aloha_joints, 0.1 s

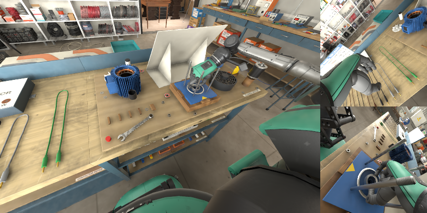R joints 84 85 -79 91 126 -78 -91, 445 -399 64, 13 0 -99, 0 100 0, 22, tips 17 21 107, 17 72 108, 6 44 66, -10 42 59, -22 41 54. L joints 96 97 -51 129 99 -85 25, 378 325 275, 0 0 -100, -98 18 0, 40, tips 15 -19 124, 21 -74 126, 4 -75 125, -12 -75 122, -27 -77 109. Torso joints 230. Base. Head -25 43. Camera 135 -35 415, 56 -31 -77, -41 -91 6
[1.676, 1.689, -0.887, 2.245, 1.730, -1.479, 0.429, 0.42, 0.015, -0.019, 0.124, 0.021, -0.074, 0.126, 0.004, -0.075, 0.125, -0.012, -0.075, 0.122, -0.027, -0.077, 0.109, 1.462, 1.480, -1.377, 1.589, 2.192, -1.357, -1.592, 0.23, 0.017, 0.021, 0.107, 0.017, 0.072, 0.108, 0.006, 0.044, 0.066, -0.010, 0.042, 0.059, -0.022, 0.041, 0.054, 0.230, 0.000, 0.000, 0.000, -0.431, 0.749]

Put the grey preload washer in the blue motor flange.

[1.676, 1.689, -0.887, 2.245, 1.730, -1.479, 0.429, 0.42, 0.015, -0.019, 0.125, 0.021, -0.074, 0.126, 0.004, -0.075, 0.125, -0.012, -0.075, 0.122, -0.027, -0.077, 0.109, 1.465, 1.480, -1.374, 1.590, 2.192, -1.362, -1.589, 0.24, 0.017, 0.022, 0.107, 0.017, 0.073, 0.108, 0.006, 0.044, 0.067, -0.010, 0.041, 0.060, -0.022, 0.041, 0.054, 0.230, 0.000, 0.000, 0.000, -0.431, 0.749]
